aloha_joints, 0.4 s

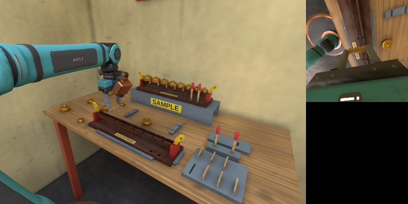R joints -37 -23 115 -1 88 103, 351 217 164, 0 -1 -100, 91 41 0, 55. Base. Camera 147 -459 479, 48 78 -41, 85 -52 1
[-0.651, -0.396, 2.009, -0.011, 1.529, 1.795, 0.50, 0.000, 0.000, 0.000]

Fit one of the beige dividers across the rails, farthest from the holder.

[-0.809, -0.324, 2.054, -0.001, 1.410, 1.953, 0.41, 0.000, 0.000, 0.000]
